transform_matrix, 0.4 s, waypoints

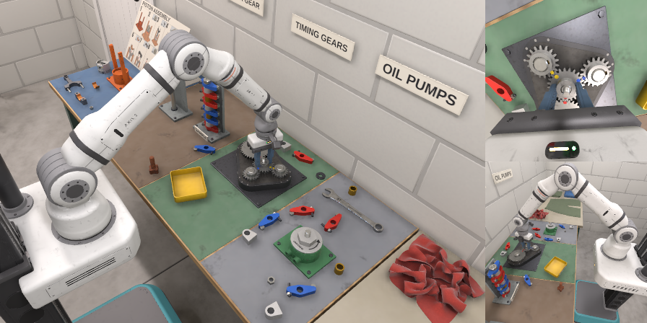R 663 -7 64, 0 1 -100, -98 19 1, 37. Base. Camera 0 -792 1009, 43 59 -68, 81 -58 1
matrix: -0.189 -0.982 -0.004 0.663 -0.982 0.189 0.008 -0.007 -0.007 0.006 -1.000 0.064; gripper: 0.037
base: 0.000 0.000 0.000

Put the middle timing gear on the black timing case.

matrix: -0.189 -0.982 -0.004 0.663 -0.982 0.189 0.010 -0.007 -0.009 0.006 -1.000 0.064; gripper: 0.051
